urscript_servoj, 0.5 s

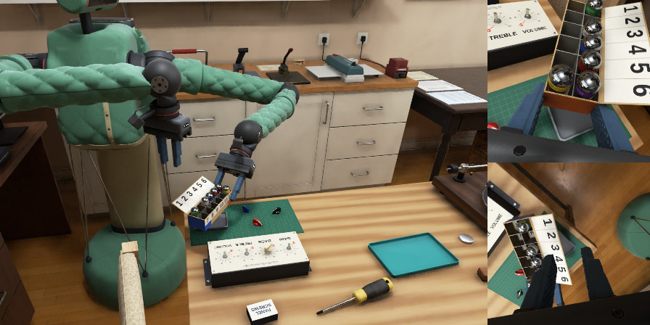R joints 99 -6 -86 85 -81 94 -60, 629 355 247, 0 0 -100, -48 -88 0, 29. L joints -47 69 43 133 77 -42 -2, 576 487 100, 70 -38 -60, -48 -88 0, 51. Torso joints 582. Camera 1414 498 677, -87 5 -49, 5 100 0
servoj([1.7362, -0.1033, -1.4992, 1.4818, -1.4185, 1.6374, -1.0449]) # right
rq_move(187) # right
servoj([-0.8230, 1.2030, 0.7501, 2.3174, 1.3399, -0.7282, -0.0364]) # left
rq_move(137) # left
set_torso([0.582])

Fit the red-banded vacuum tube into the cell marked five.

servoj([1.7370, -0.0966, -1.4981, 1.4849, -1.4148, 1.6418, -1.0481]) # right
servoj([-0.8220, 1.1984, 0.7514, 2.3180, 1.3274, -0.7305, -0.0214]) # left
rq_move(157) # left
